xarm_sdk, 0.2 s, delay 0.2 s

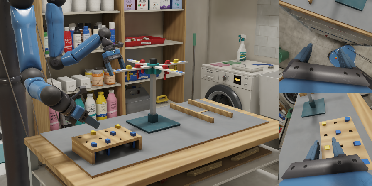R 450 -439 116, 54 55 -64, 71 -70 0, 42. L 422 196 197, 36 -16 -92, -60 -80 -9, 84. Base. Camera 843 -1802 612, -14 96 -26, 99 15 0
right.set_servo_cartesian([450.1, -438.7, 116.3, 179.9, -50.2, 45.7])
right.set_gripper_position(379)
left.set_servo_cartesian([421.7, 196.2, 196.9, -174.3, -22.4, -39.0])
left.set_gripper_position(763)
base.move(0.0, 0.0, 0.0)

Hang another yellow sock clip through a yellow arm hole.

right.set_servo_cartesian([450.3, -438.8, 111.7, 179.8, -50.0, 45.5])
left.set_servo_cartesian([421.8, 196.3, 196.8, -174.3, -22.4, -39.0])
base.move(0.0, 0.3, 0.0)
